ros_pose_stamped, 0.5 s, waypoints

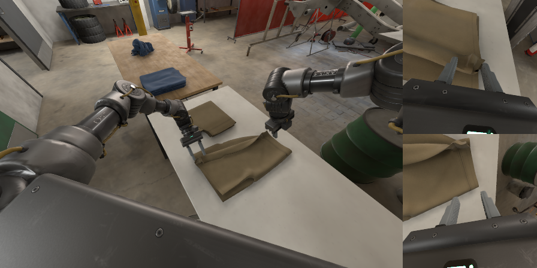R 600 -233 174, 18 -41 -89, 69 -60 42, 45. L 452 120 38, -61 -59 -53, -70 71 0, 50. Base. Head 15 52. Camera 123 19 665, 59 16 -79, 26 -97 0
right_pose: {position: {x: 0.6005, y: -0.2334, z: 0.1737}, orientation: {x: 0.893, y: 0.385, z: 0.003, w: 0.232}}
right_gripper: {position: 0.0449}
left_pose: {position: {x: 0.4522, y: 0.1204, z: 0.0375}, orientation: {x: 0.333, y: -0.809, z: 0.182, w: 0.450}}
left_gripper: {position: 0.0501}
base: {forward: 0.0000, left: 0.0000, turn_left: 0.000}
head: {pan: 0.261, tilt: 0.909}

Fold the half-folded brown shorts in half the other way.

right_pose: {position: {x: 0.6004, y: -0.2331, z: 0.1739}, orientation: {x: 0.893, y: 0.385, z: 0.003, w: 0.232}}
left_pose: {position: {x: 0.4915, y: 0.1566, z: 0.0786}, orientation: {x: 0.344, y: -0.838, z: 0.160, w: 0.391}}
base: {forward: 0.0000, left: 0.0000, turn_left: 0.001}
